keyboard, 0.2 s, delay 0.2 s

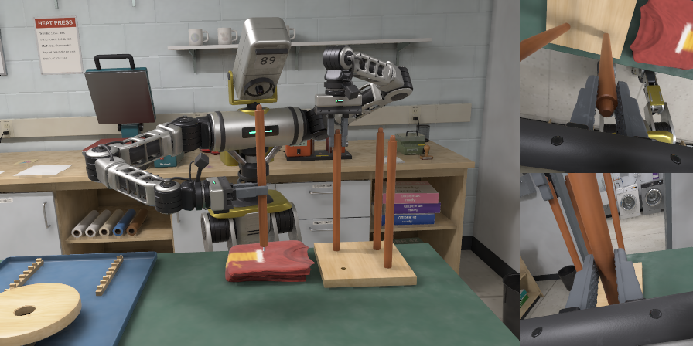R -7 304 1027, 98 0 20, 20 0 -98, 19. L 191 229 1179, 0 100 0, -100 0 -1, 19. Base. Camera 553, -1 25 97, 100 3 0

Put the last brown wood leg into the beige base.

R> x19 L> e1 z13
